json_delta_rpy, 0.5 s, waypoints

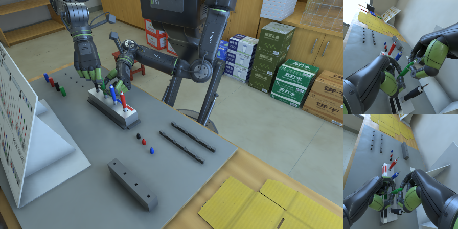R 508 -4 941, -5 0 -100, 65 76 -3, 0, tips 17 35 106, 19 56 107, 7 44 65, -10 40 58, -22 41 53. L 509 -3 898, 88 -27 -39, -30 -96 0, 0, tips 17 -35 106, 20 -56 108, 6 -46 62, -10 -43 56, -22 -42 50. Base. Camera 917 564 1361, -62 -42 -66, -54 84 -3

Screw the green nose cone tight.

{"right": {"position": {"x": 0.6, "y": -0.5, "z": 0.3}, "rotation": {"roll": -2.1, "pitch": -1.2, "yaw": -52.7}, "thumb": {"thumb_x": 1.4, "thumb_y": 6.8, "thumb_z": -3.8}, "index": {"index_x": 1.0, "index_y": -7.1, "index_z": -3.9}, "middle": {"middle_x": 0.0, "middle_y": 0.0, "middle_z": -0.1}, "ring": {"ring_x": -0.4, "ring_y": 2.0, "ring_z": -1.8}, "little": {"little_x": 0.3, "little_y": 0.2, "little_z": -0.8}}, "left": {"position": {"x": 1.1, "y": -0.9, "z": -0.3}, "rotation": {"roll": 0.1, "pitch": 0.1, "yaw": 0.0}, "thumb": {"thumb_x": 3.0, "thumb_y": -10.3, "thumb_z": -5.2}, "index": {"index_x": 0.7, "index_y": 12.3, "index_z": -8.2}, "middle": {"middle_x": 0.0, "middle_y": 0.4, "middle_z": 0.4}, "ring": {"ring_x": -0.2, "ring_y": -0.2, "ring_z": -0.1}, "little": {"little_x": 0.7, "little_y": 0.1, "little_z": 0.8}}, "base": {"forward": 0.0, "left": -0.2, "turn_left": 0.0}}
